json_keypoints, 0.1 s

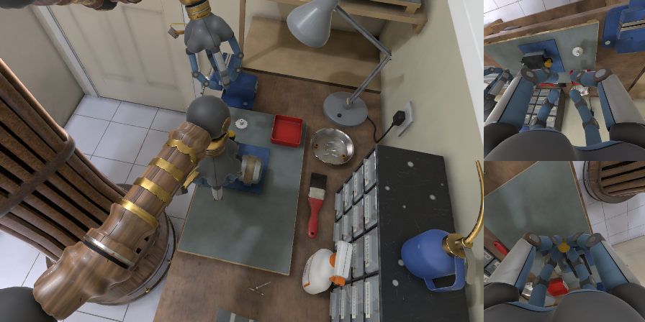R 501 278 164, 1 0 -100, -68 73 0, 18, tips 0 -20 178, 18 0 178, 0 18 178, -19 0 178. L 352 522 258, 40 -7 -92, -75 56 -37, 39, tips 0 29 179, 29 0 179, 0 -29 179, -29 0 179. Camera 722 25 876, -24 43 -87, 83 55 4
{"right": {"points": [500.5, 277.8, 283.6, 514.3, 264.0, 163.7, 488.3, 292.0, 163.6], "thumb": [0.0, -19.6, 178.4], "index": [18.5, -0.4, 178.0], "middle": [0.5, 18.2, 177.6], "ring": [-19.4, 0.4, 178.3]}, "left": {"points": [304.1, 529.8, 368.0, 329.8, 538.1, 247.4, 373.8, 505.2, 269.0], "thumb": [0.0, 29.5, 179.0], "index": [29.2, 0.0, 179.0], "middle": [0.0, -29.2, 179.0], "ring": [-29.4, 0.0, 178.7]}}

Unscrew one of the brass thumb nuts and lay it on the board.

{"right": {"points": [506.0, 263.4, 266.7, 510.3, 252.1, 146.7, 502.9, 274.3, 146.6], "thumb": [0.0, 0.4, 166.4], "index": [-8.4, -2.6, 160.1], "middle": [-0.7, -5.8, 162.6], "ring": [7.6, -5.1, 161.3]}, "left": {"points": [323.9, 518.9, 361.8, 348.8, 536.6, 242.0, 378.2, 486.6, 255.5], "index": [29.5, 0.0, 179.1], "middle": [0.0, -29.5, 179.1], "ring": [-29.8, 0.0, 178.8]}}
